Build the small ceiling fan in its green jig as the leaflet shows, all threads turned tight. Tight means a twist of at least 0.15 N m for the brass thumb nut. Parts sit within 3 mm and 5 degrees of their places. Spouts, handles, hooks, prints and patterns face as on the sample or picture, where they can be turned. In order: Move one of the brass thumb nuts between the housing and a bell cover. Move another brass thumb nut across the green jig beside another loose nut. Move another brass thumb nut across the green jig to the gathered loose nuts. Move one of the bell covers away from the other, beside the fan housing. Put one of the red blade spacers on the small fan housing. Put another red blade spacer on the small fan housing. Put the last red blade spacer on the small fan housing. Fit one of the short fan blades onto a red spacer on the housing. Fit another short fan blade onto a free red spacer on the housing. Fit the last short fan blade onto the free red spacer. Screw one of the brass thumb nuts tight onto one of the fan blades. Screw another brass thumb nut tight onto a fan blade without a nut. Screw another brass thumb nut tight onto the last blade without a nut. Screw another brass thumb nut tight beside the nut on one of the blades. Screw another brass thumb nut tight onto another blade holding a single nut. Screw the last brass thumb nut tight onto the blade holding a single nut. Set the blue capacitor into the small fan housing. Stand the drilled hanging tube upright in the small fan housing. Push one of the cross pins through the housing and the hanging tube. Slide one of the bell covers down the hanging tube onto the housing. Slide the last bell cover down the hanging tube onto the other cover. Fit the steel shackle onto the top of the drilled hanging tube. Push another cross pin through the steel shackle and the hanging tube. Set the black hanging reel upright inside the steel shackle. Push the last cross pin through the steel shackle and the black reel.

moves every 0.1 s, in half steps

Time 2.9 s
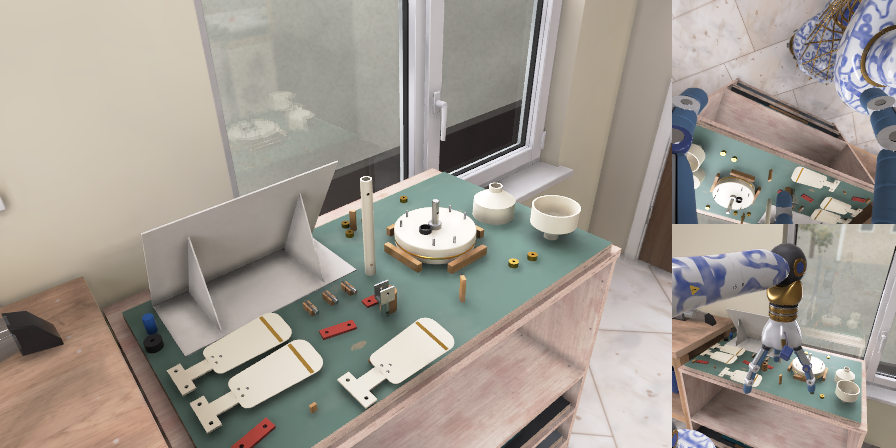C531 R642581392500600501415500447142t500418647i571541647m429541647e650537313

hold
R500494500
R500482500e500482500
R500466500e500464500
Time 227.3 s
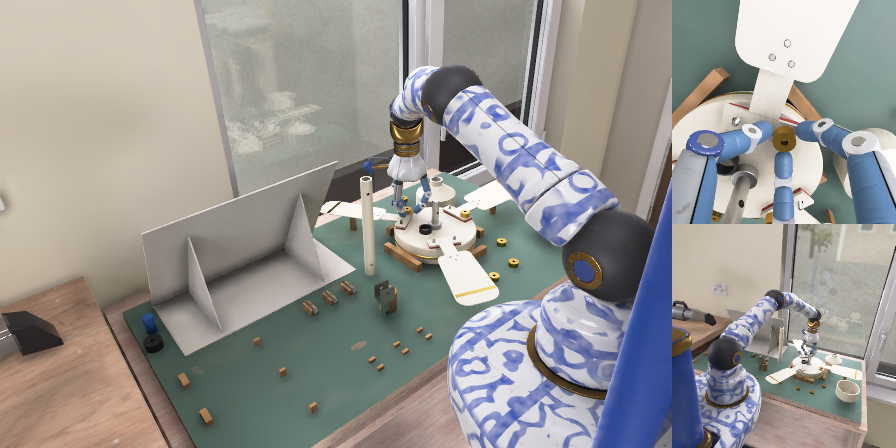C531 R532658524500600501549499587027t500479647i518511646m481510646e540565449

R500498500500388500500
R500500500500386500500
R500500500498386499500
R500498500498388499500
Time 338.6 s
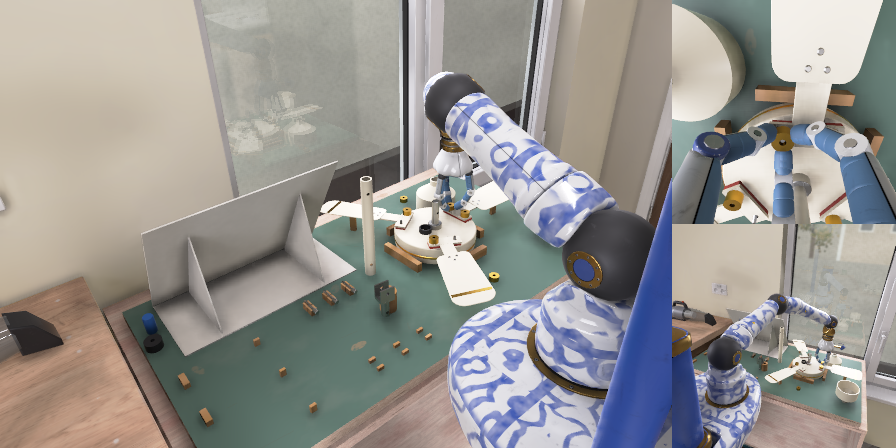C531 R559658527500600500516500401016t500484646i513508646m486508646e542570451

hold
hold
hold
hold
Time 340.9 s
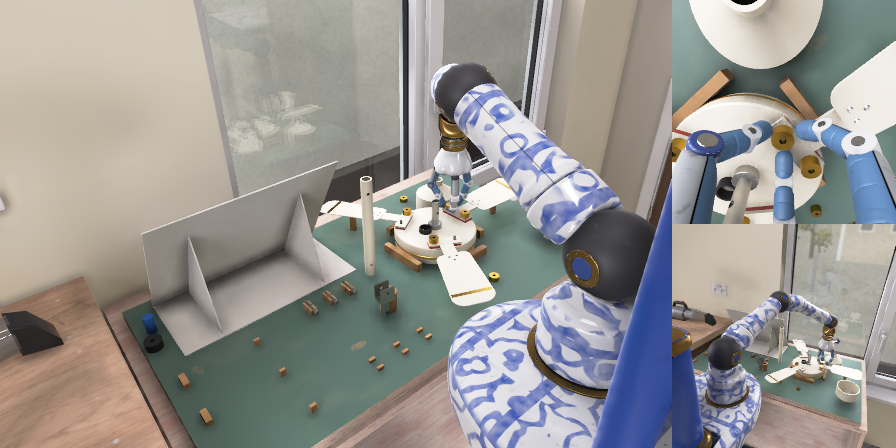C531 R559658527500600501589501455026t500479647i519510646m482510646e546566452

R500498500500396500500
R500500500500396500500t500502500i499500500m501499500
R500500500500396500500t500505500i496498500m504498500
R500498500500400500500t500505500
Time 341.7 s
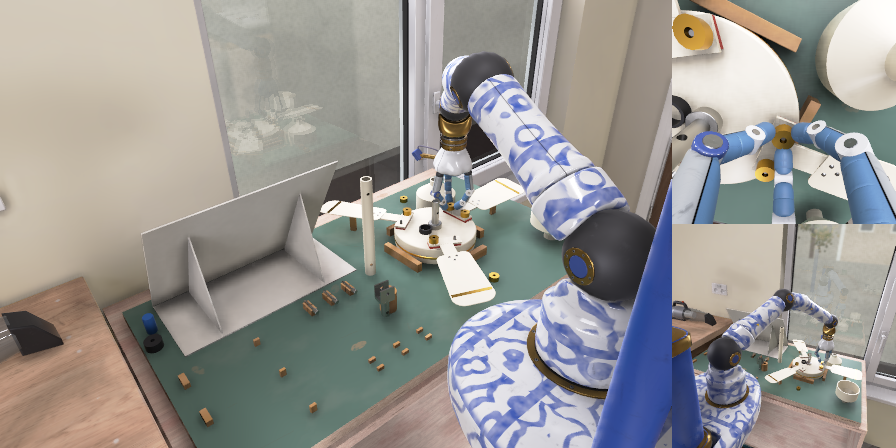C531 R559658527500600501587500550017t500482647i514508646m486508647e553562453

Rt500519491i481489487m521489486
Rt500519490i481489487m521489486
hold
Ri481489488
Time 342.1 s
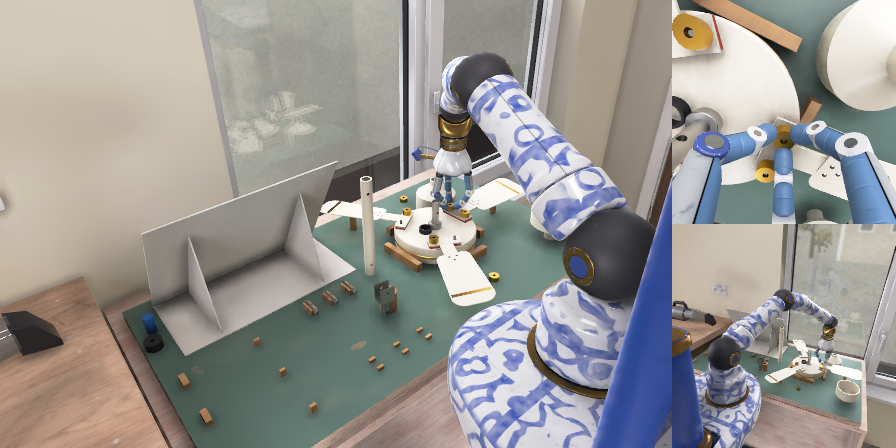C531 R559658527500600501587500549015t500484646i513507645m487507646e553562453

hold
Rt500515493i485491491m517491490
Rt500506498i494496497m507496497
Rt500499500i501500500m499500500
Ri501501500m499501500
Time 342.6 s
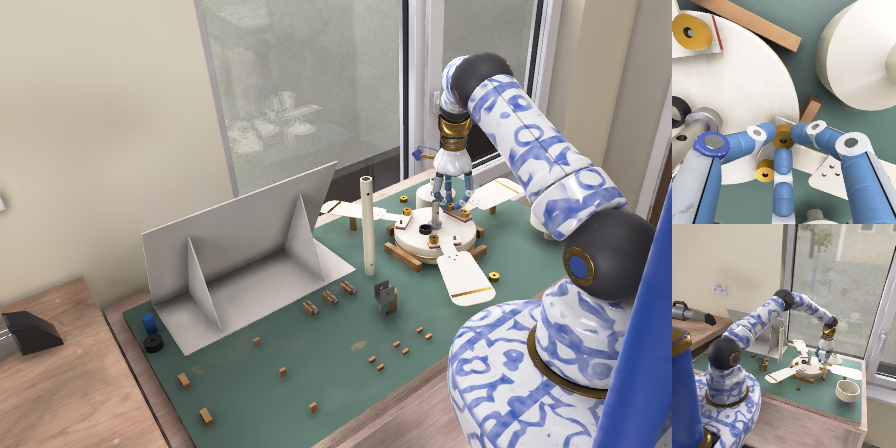C531 R559658527500600501587500549016t500483647i514507645m486507646e553562453

Rt500499500i501501500m499501500
Rt500499499i501501499m499501499
Rt500498499i502502499m498502499
Rt500498499i502501500
Ri501501500
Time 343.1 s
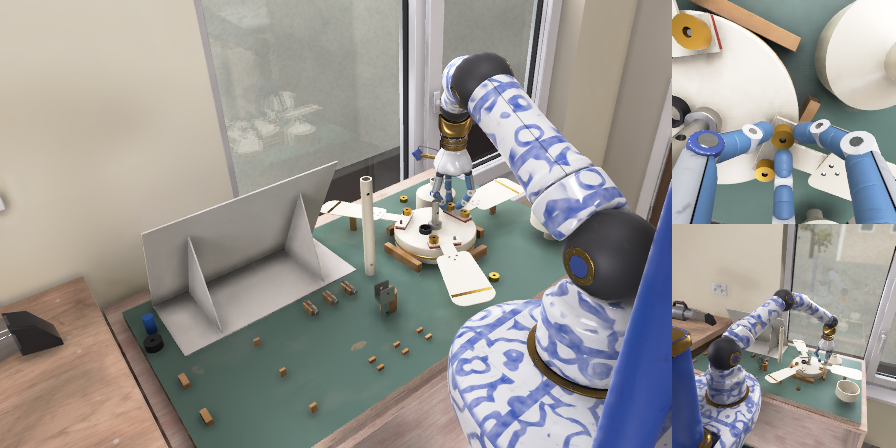C531 R559658527500600501587500549024t500479646i517509645m483509645e553562453

Rt500499500i501500501m498501501
Ri501501501
Ri502501501m499501501
Rt500501501i500500501m501500501
Rt500504501i497498501m504498501
Rm504498500
Rt500505500i496498500m505497500
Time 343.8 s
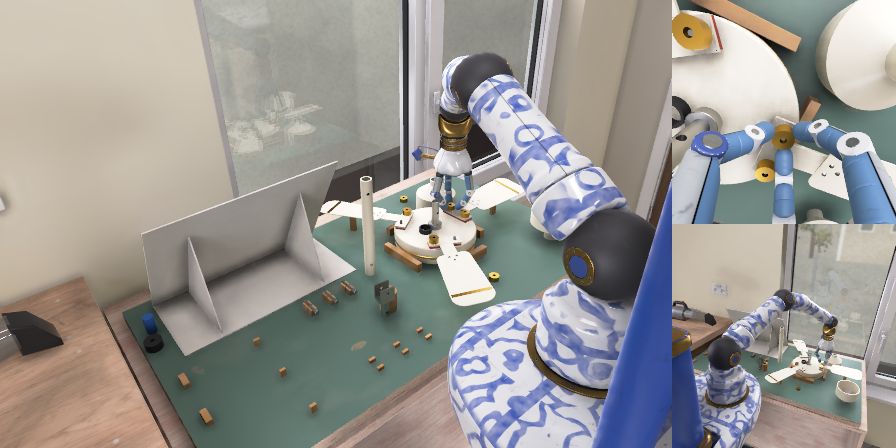C531 R559658527500600501587500549021t500481647i516509647m484509647e553562453

Rt500502499i498499499m503498499
R502500501t500508496i491495495m510494495
Rt500513493i484491491m516491490
Rt500516492i482490489m519489488
Ri482490489m519490488
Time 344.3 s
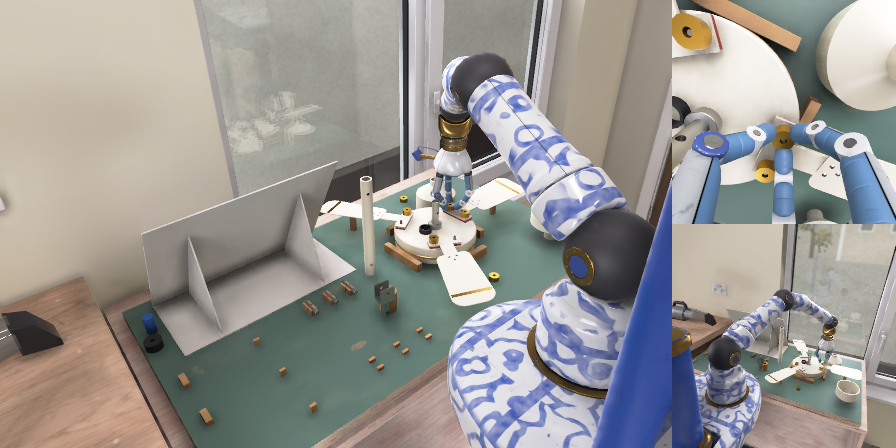C531 R559658527500600501587500549016t500483646i513507646m487507646e553563453

hold
hold
hold
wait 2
R500498500500522500500
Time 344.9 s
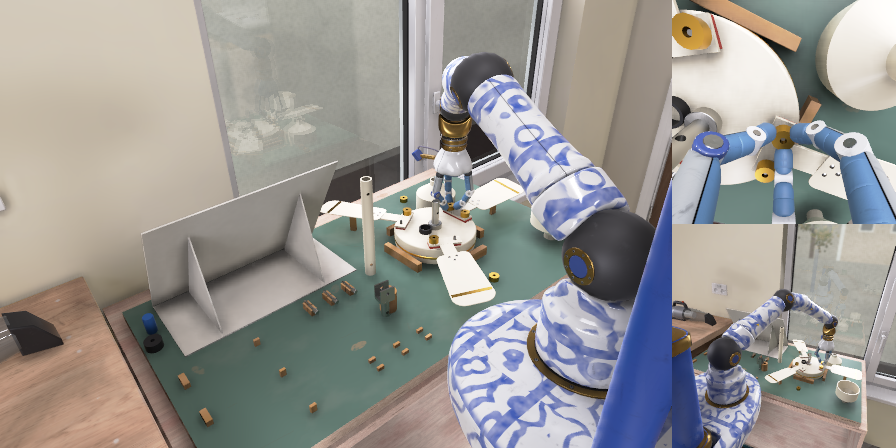C531 R559658527500600501587500549016t500483646i513507646m487507646e553563453

R500498500500542500500t500517491i481489488m520489487
R502498501500550500500i480489487m520488486
R502498501500552500500t500512494i486494492m514491491e482508497
R502498501501554498500t500513494i484495492m514489491
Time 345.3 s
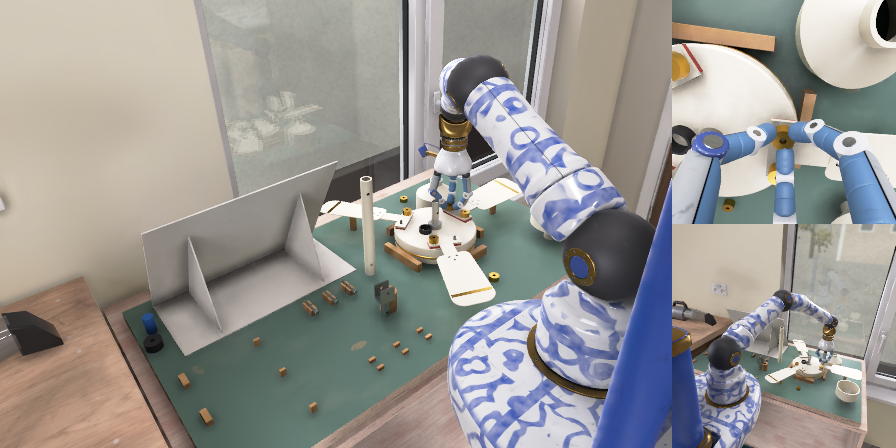C531 R559658527499600501599501517015t500483646i514505646m488508646e550564452

R500498500501552498500t500515492i482494490m516488489
R500498500500550500500t500516491i480492488m518487487
R502498501500552500500t500515493i482493490m517488489
R502498501500552500500t500512494i486495492m513489491
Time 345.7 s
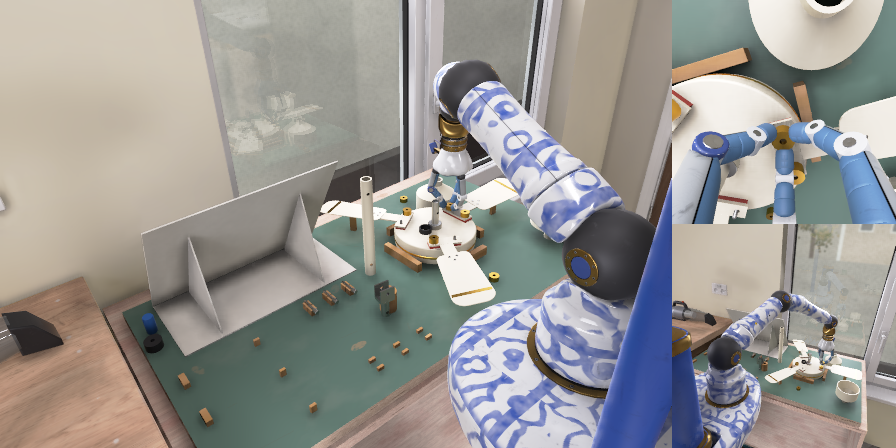C531 R559658527500600501598500479015t500484646i514506645m487508646e548565452

R502498501500552500500t500513493i484494491m515488490
R500498500500550500500t500515492i481493489m518487488
R500498500500550500500t500517491i479492488m520485486
R500498500500552500500t500514493i482494490m517487488
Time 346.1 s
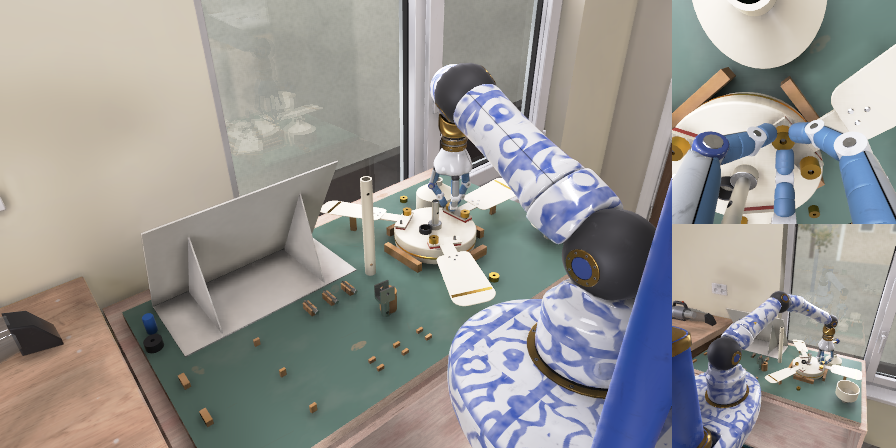C531 R559658527500600501583501444015t500484646i514506645m487508646e546566452

R502498501500552500500t500511495i485497493m513488491
R502498501500552500500
R500498500500552500500t500513493i483496491m515486489
R500498500500552500500t500515492i481495489m517484487
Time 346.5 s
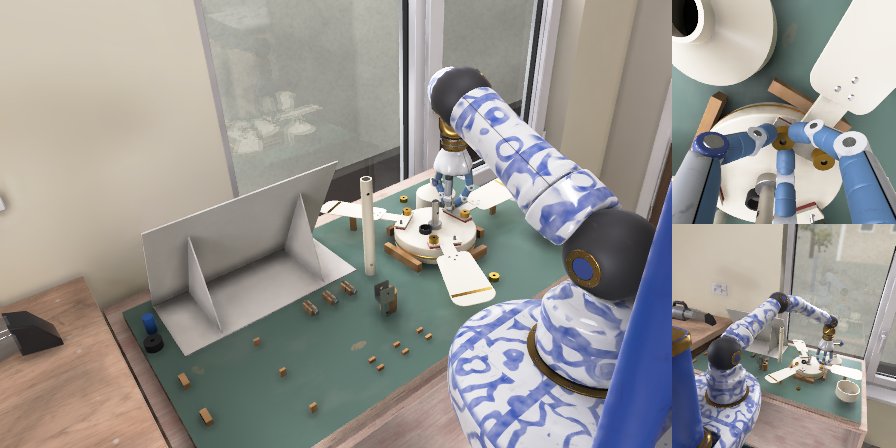C531 R559658527499600501556501417015t500484646i514505645m487510646e544567452

R500498500500552500500t500516492i478495488m519482486
R502498501498552499500
R500498500498550499500i477497488m518480485
R500498500501532498500m517479485
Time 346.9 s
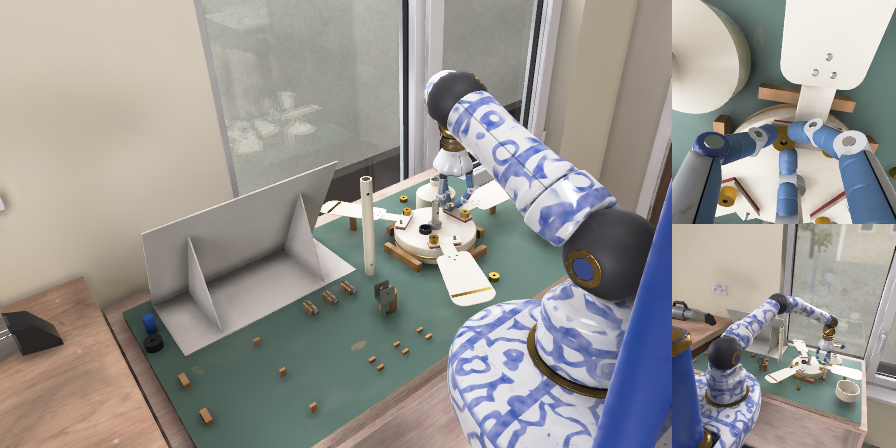C531 R559658527500600500521500402015t500485645i514504645m489512646e543569452

hold
R500498500500502500500i476498488m515477486
hold
Rt500512494i483495491m515484489
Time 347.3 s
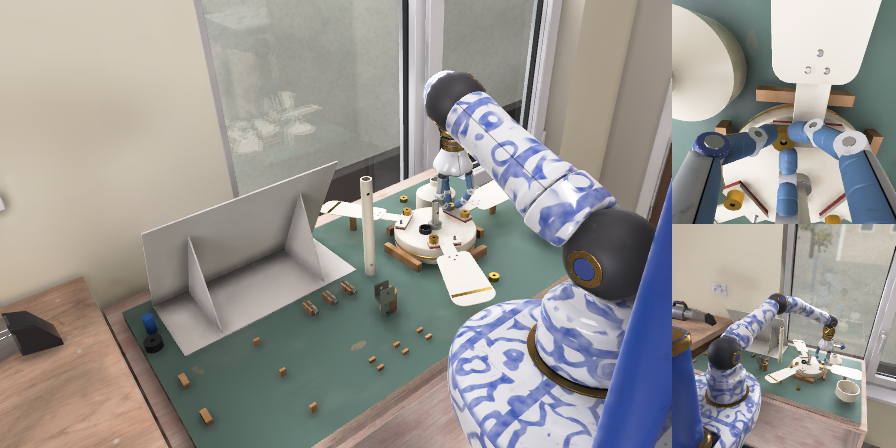C531 R559658527500600501517501401015t500485646i515504645m489512646e543569452

Rt500504498i493500497m504494497
Rt500499500i501500500m499500500
Rt500499500i501501500m499500500
Rt500498500i501501500m498500500
Rt500498500i501502500m498500500
Rt500496500i503503500m496501500
Rt500497500i502502500
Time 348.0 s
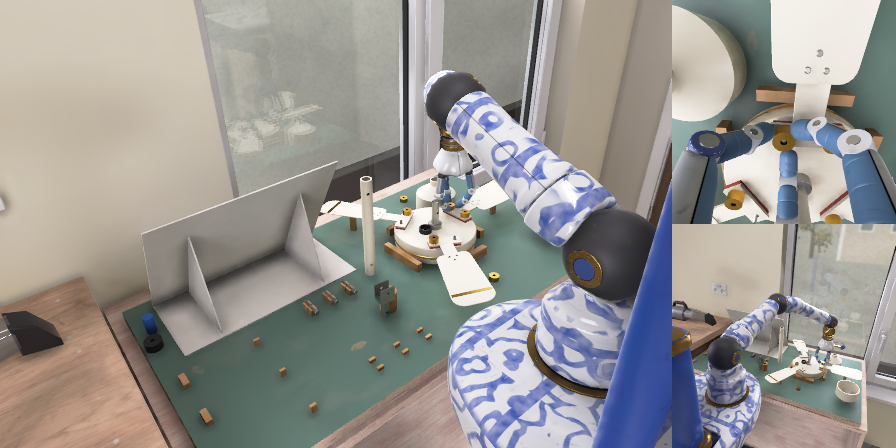C531 R559658527500600501516501401023t500480646i518506646m485514646e543569452

Ri502502500
Rt500498500i501503500m497499500
Ri501504501m497498500
Rt500498501m497498500
hold
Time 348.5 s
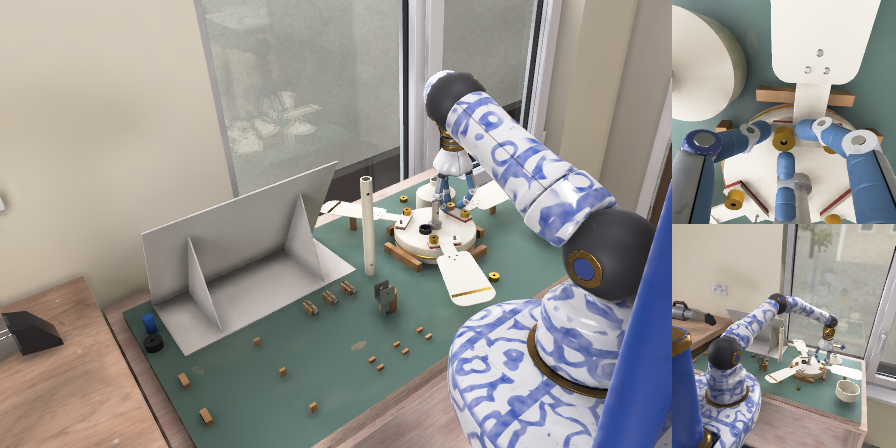C531 R559658527500600501516501401028t500478646i519510646m482513646e543569452

Rm499499500
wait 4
R501500498
hold
R500500500
hold
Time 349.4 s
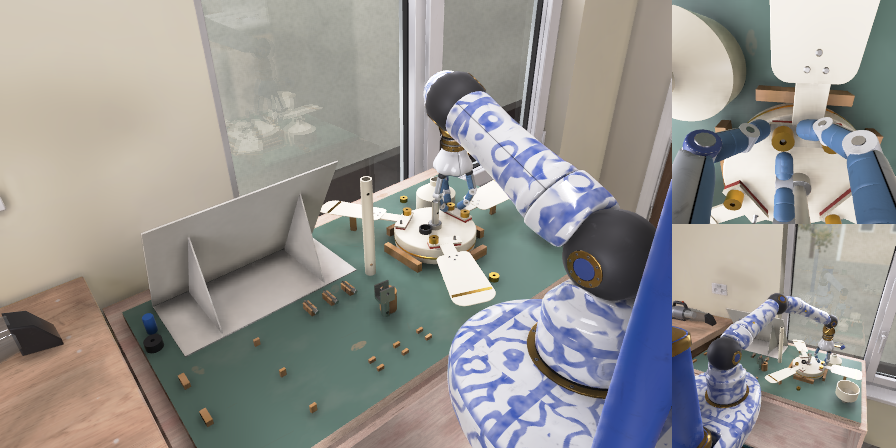C531 R559658527500600501516501401030t500477647i519511646m480512646e542569451

hold
R500484500
R501468496500498500500
R507466483500490500500
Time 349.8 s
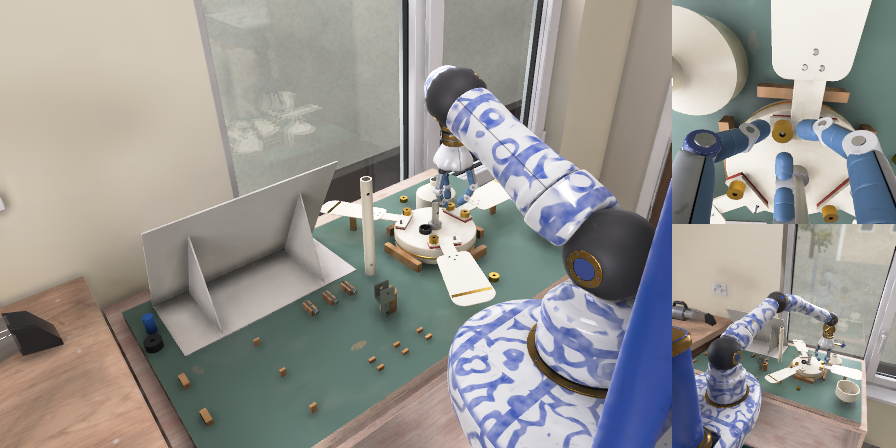C531 R559654527500600501518501402030t500477647i519511646m480512646e543567451

R514476465500480500500
R520486439500472500500e484448464
R521494418500468500500i501501500m499500500e483438455
R524502404500466500500e488434453
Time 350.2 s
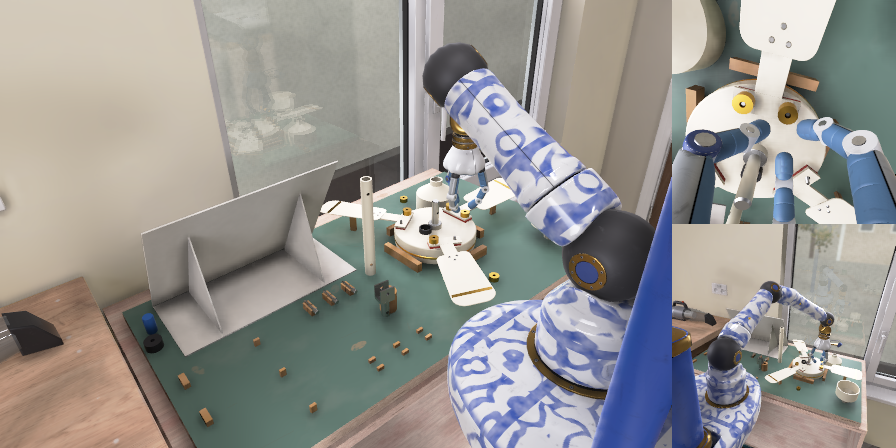C531 R563652515500600501535501406030t500477647i520511647m480512646e540556444

R525508398498466499500t500499500
R526514396498468499500
R523516397498468499500i501501500m499501500
R523518402498468499500t500499500
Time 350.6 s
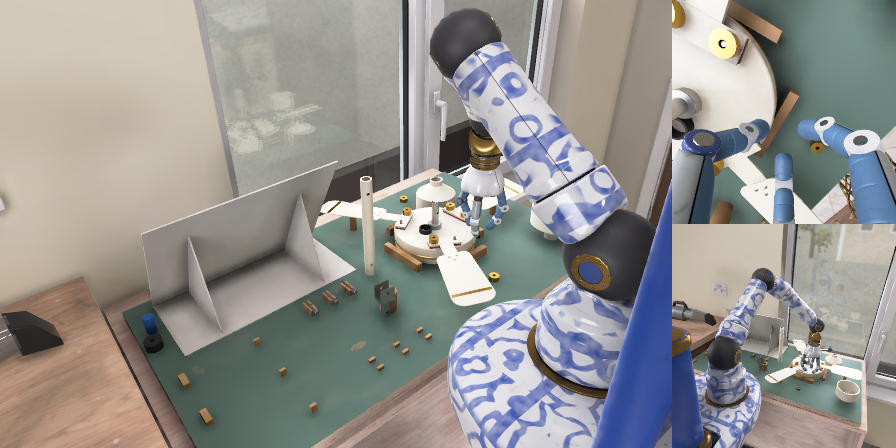C531 R568654494499600502556502417032t500476647i521512647m479512646e541543434

R521518407498468499500i501501500
R518520421498472499500
R516520437498476499500
R510524457498480499500
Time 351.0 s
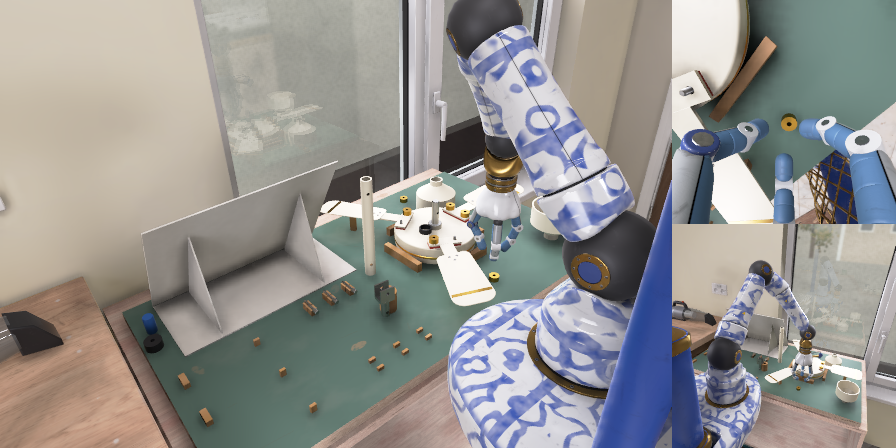C531 R572659477499600501572501431034t500475647i521512647m479512646e546536429

R506524472498484499500
R503526486
R500524496
R500514500500500500500
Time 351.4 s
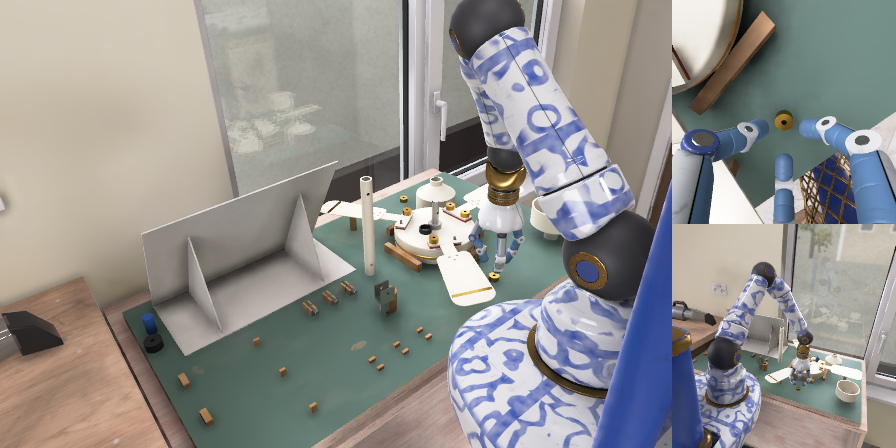C531 R573664473500600500577500436034t500475647i521512647m479513646e547537431

R500504500
hold
hold
R500512500
R502524501
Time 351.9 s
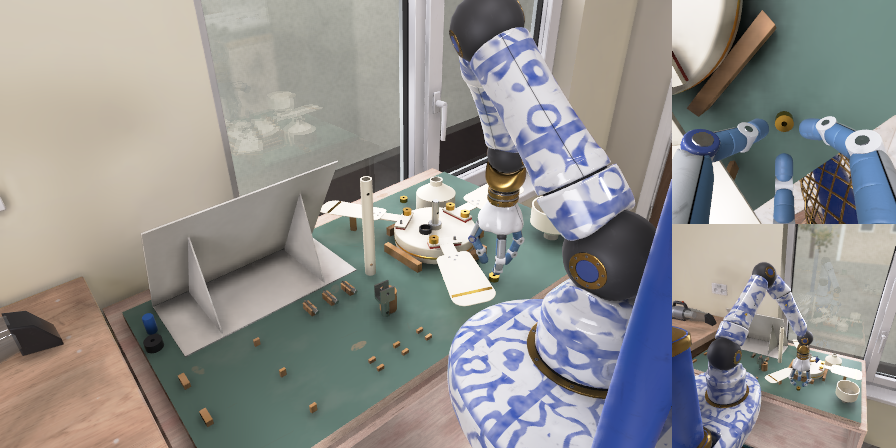C531 R573666473500600500577500437034t500475647i521512647m479513646e547537432

R502532501
R500532500
R500526500
R499518502
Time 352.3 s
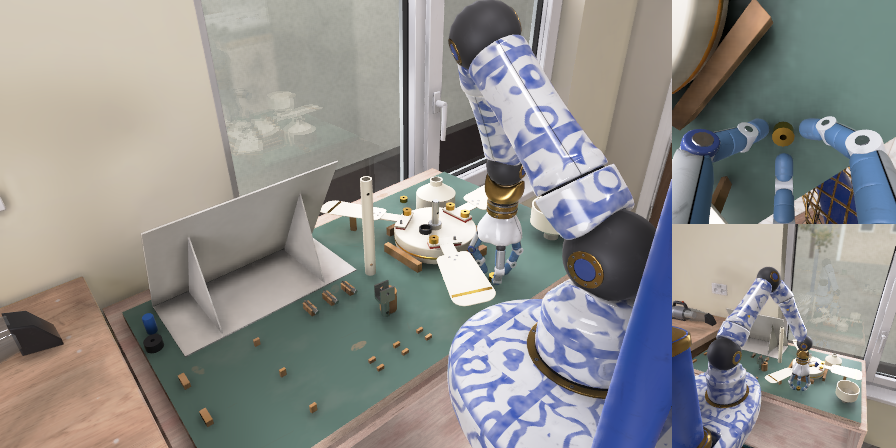C531 R573672473500600500577500436034t500475647i521512647m479513646e548541436

R500510500
hold
hold
R500500500501500498500t500503500i498499500m502499500
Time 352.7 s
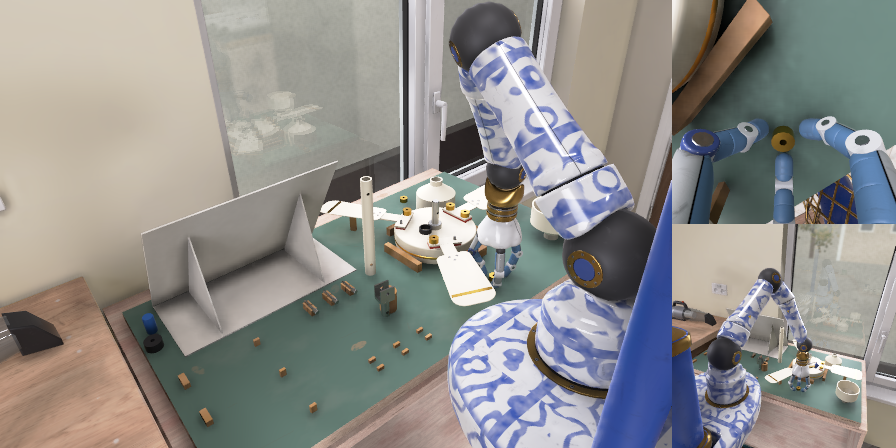C531 R573674473500600500577500437034t500475647i521512647m479513646e548542437

Rt500509500i493496500m507496500
Rt500503499i498499499m502499499
Rt500506498i492495497m508495497
Rt500510496i487493494m513493494
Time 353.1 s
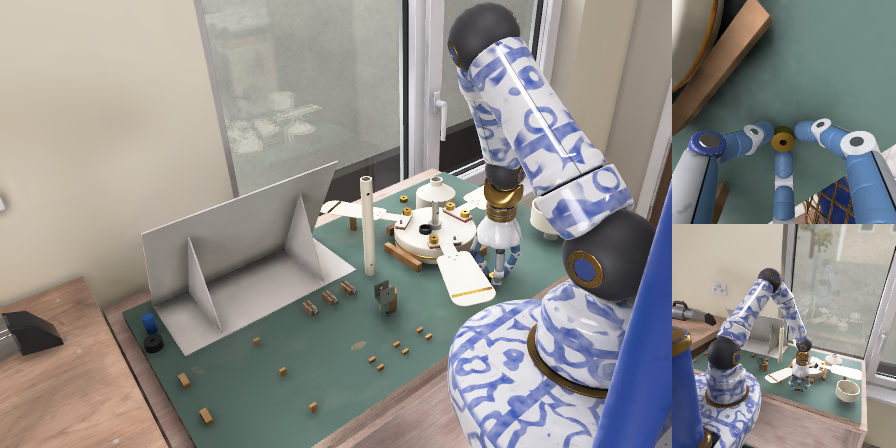C531 R573674473501600501577500437023t500481646i517510646m483510645e548542437

Rt500511496i486492494m514492494
Ri489494495m511494495
Rt500509496
hold
Rm510493495
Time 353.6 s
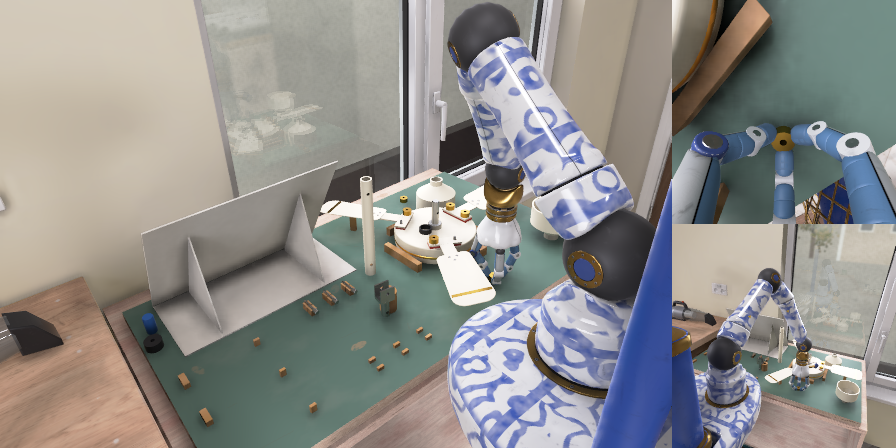C531 R573674473501600501577500437016t500484646i513508645m486508645e548542437

Ri491493495
hold
hold
R500482500
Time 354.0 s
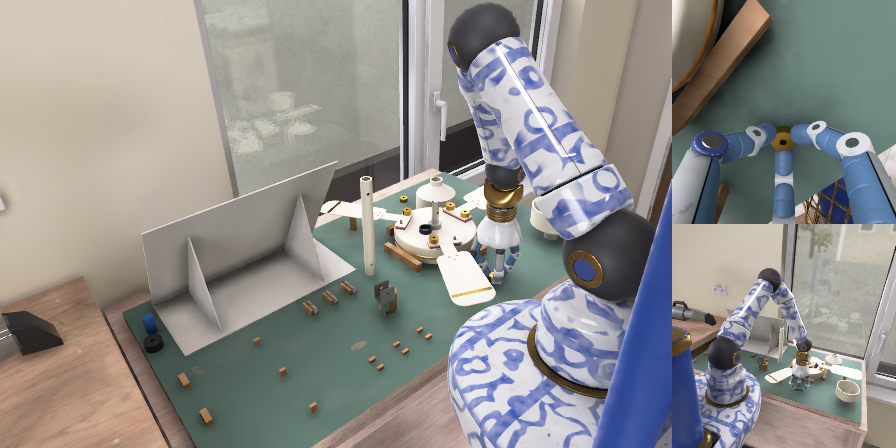C531 R573673473501600501577500437016t500483646i513508645m486508645e548542437

R497464503500498500500
R485452516500492500500
R472446532500486500500
R460444547500482500500
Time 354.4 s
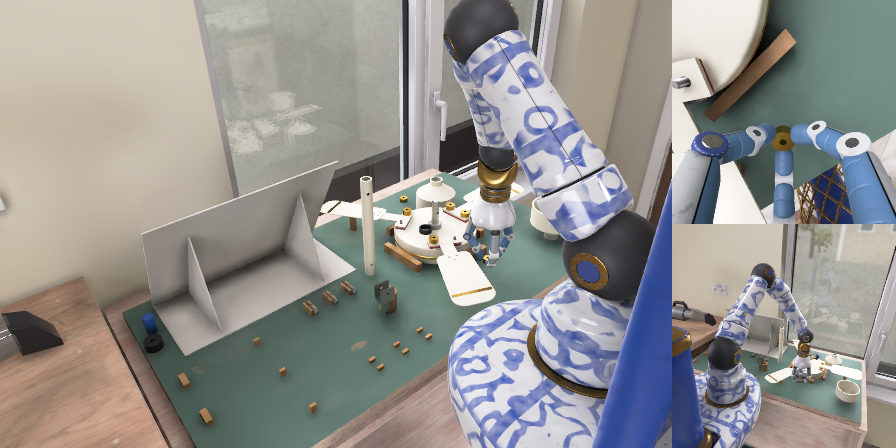C531 R570664476500600501581500441016t500483646i513508645m486508645e545538431

R454444557500480500500
R450450556500482500500
R451460549500484500500
R456474541500484500500
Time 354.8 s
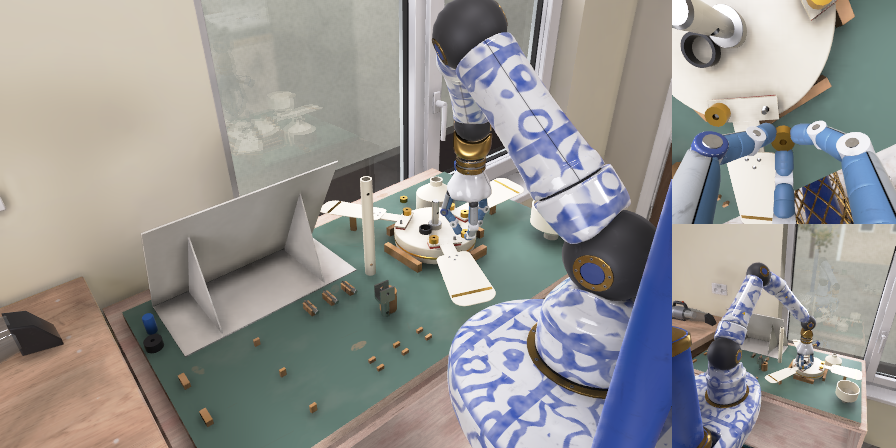C531 R560654488501600501588500452016t500483646i513508645m486508645e541538428

R465486534500486500500
R479504520500490500500
R493516508
R499512502
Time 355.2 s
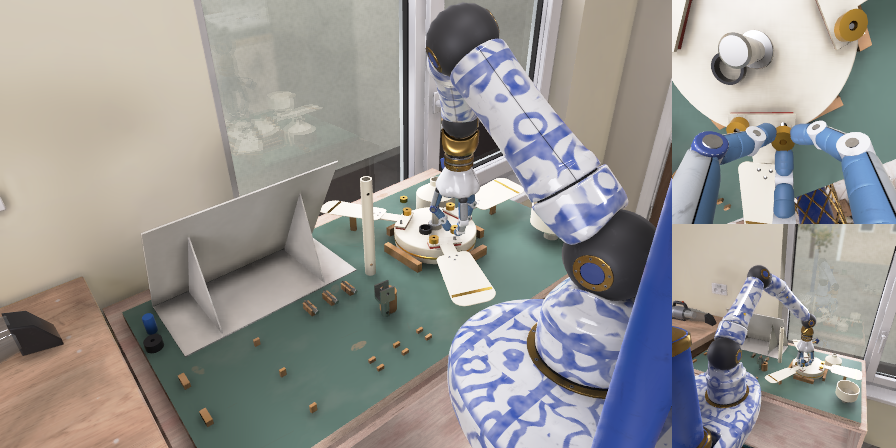C531 R555654492501600501591500459016t500483646i513508645m486508645e539541430

R500504500
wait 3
R500500500
R500504500499500502500
R500506500
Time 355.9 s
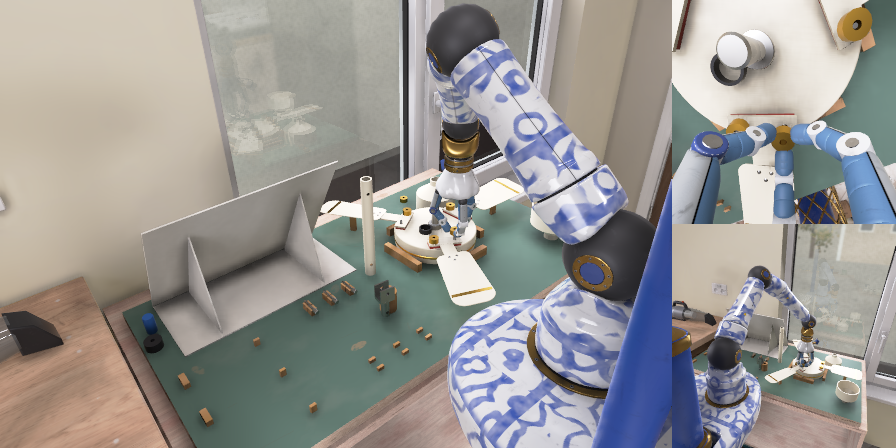C531 R555655492500600501591500459016t500483646i513508645m486508645e539541431

R500508500
R500508500
R500508500
R500508500
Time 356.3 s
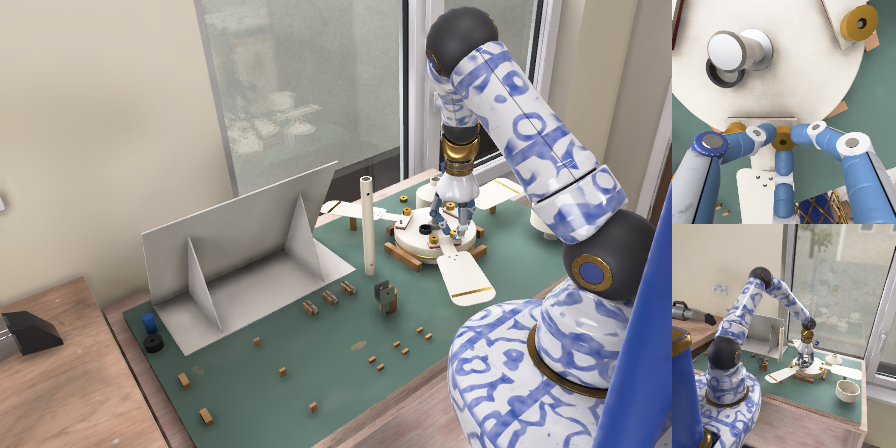C531 R555657493500600501591500459016t500483646i513508645m486508645e539542432

R501508498
R501508498i491493495m509492494
R500506500
R500498500
hold
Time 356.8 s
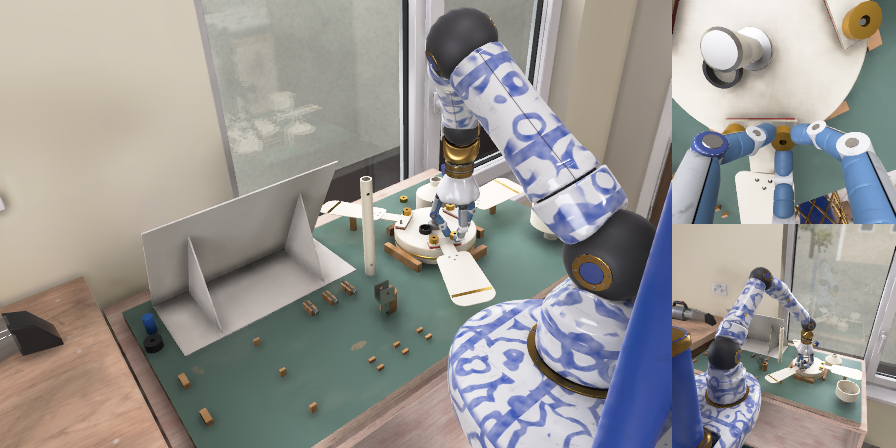C531 R555658492500600501591500459016t500483646i513508645m486508645e539542432

R500500500
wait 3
R500500500500534500500
R500500500500568500500t500514493i487491492m514490491
R500500500501582498500i485490491m515489490
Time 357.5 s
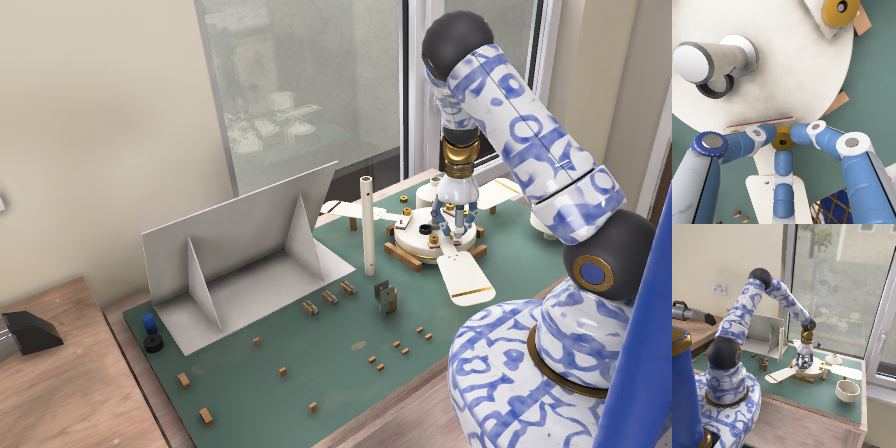C531 R555658492500600501579501438016t500483646i514507645m486508645e537543432

R500500500501582498500t500511495i489492494m512492493
R500500500500582500500t500504498i496497498m504497498
R500500500500576500500t500499500i501500500m499500500
R500500500500550500500t500498500i501501500m498500500
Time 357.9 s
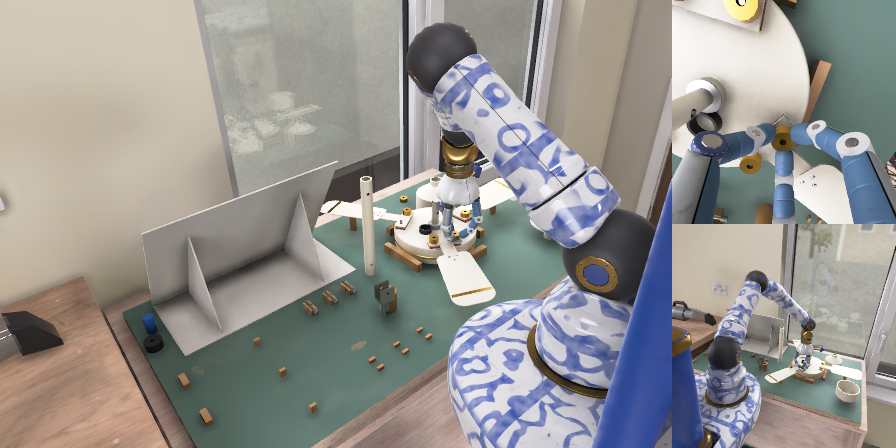C531 R555658492500600501537501407017t500483646i514508645m486508645e532547430

Rt500498500i502501500m498500500
Ri501501500m499500500
hold
R500500500500492500500
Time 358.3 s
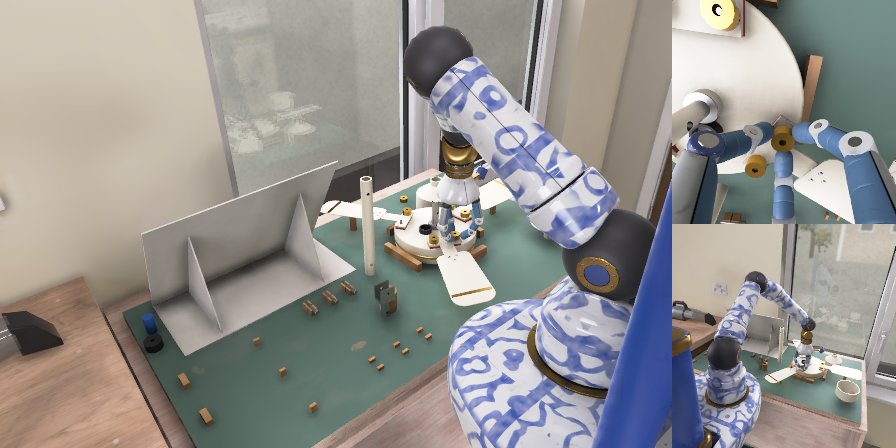C531 R555658492500600501523501403021t500481646i516509645m484509645e531547430

R500500500500454500500
R500498500500412500500
R500498500500392500500
R500498500500388500500
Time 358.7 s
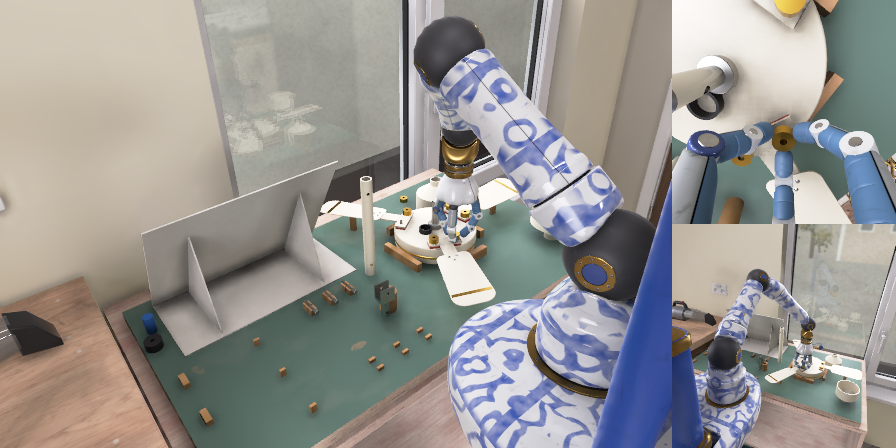C531 R555658492500600501562501421021t500481646i516509645m484509645e536544431

R500500500500388500500
R500500500500386500500t500499500m499500500
R500500500500388500500i501500500
R500498500500388500500
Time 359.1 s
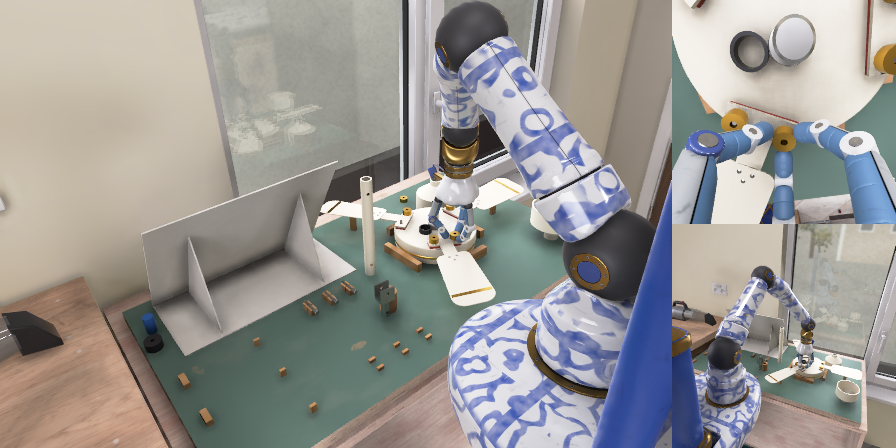C531 R555658492500600501600500492022t500480646i516509645m484509645e543540433

R500498500499388502500
R502500501498388499500i501501501m499501501
R499500502500388500500
R500498500500388500500
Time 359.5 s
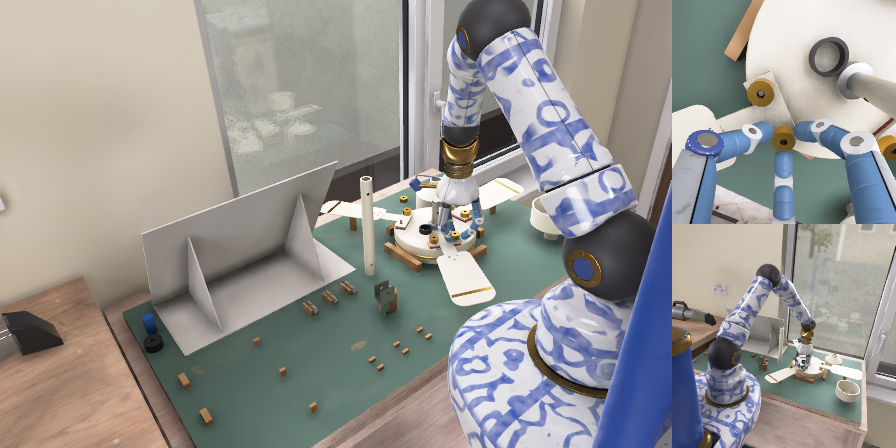C531 R555658493500600501566499575024t500480646i518510646m483510646e551538434

R501498498500388500500t500499500
R500500500499388502500i501501500m499501500
R500500500497388501500
R502500501498388499500
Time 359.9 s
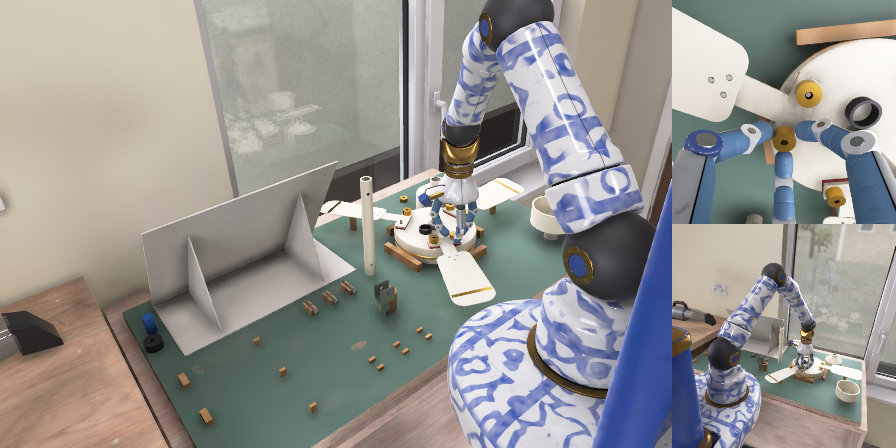C531 R555658493500600501489499599026t500479646i518511646m482510646e559536436

R500500500500388500500
R500500500500388500500
R500500500500390500500
R500500500500388500500
